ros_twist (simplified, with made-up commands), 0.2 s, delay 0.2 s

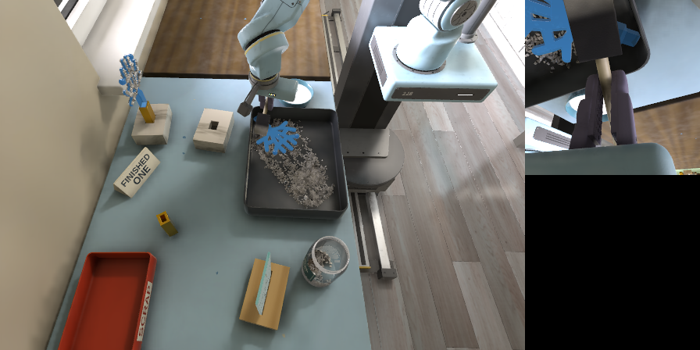R 332 -495 76, -11 3 -99, -26 -97 0, 9. Base. Camera 865 -498 614, -51 0 -86, -2 100 1

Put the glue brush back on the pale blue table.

twist: {linear: {x: -0.026, y: -0.010, z: 0.056}, angular: {x: -0.04, y: -0.21, z: 0.24}}
gripper: {position: 0.000}
cmd_vel: {linear: {x: 0.000, y: 0.000}, angular: {z: 0.00}}
